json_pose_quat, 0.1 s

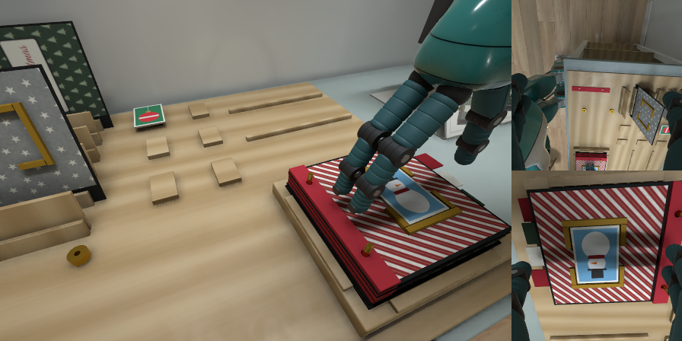R 290 -239 89, 0 0 -100, 1 100 0, 126, tips 0 -74 146, 12 73 147, -12 73 147. L 289 343 354, 1 0 -100, 100 0 1, 126, tips 0 75 145, 12 -74 147, -12 -74 147. Base. Head -22 42. Camera 186 -31 245, 69 -28 -67, -37 -93 0
{"right": {"position": [0.290, -0.239, 0.089], "rotation": [0.002, -0.003, -1.000, 0.001], "gripper": 0.126, "thumb": [0.000, -0.074, 0.146], "index": [0.012, 0.073, 0.147], "middle": [-0.012, 0.073, 0.147]}, "left": {"position": [0.289, 0.343, 0.354], "rotation": [0.002, 0.706, 0.708, 0.004], "gripper": 0.126, "thumb": [0.000, 0.075, 0.145], "index": [0.012, -0.074, 0.147], "middle": [-0.012, -0.074, 0.147]}, "base": [0.000, 0.000, 0.000], "head": [-0.384, 0.734]}

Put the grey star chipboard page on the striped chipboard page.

{"right": {"position": [0.290, -0.239, 0.091], "rotation": [0.002, -0.003, -1.000, 0.000], "gripper": 0.125, "thumb": [0.000, -0.070, 0.146], "index": [0.012, 0.069, 0.147], "middle": [-0.012, 0.068, 0.147]}, "head": [-0.382, 0.733]}
